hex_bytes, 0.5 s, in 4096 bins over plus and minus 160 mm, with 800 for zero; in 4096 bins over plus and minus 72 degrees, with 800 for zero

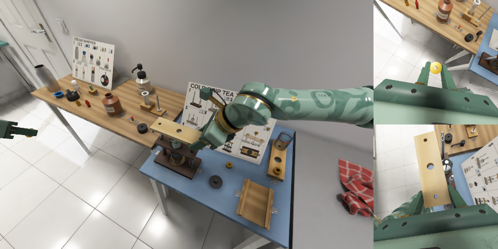R 34 375 306, -49 84 25, 44 -1 90, 58. L -514 380 340, 10 82 56, 99 0 -17, 26. Base. Head -4 45. Camera 664, 0 71 70, 100 0 0

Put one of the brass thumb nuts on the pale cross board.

8908D986C80080080091A800800800800800800D92800800800800800
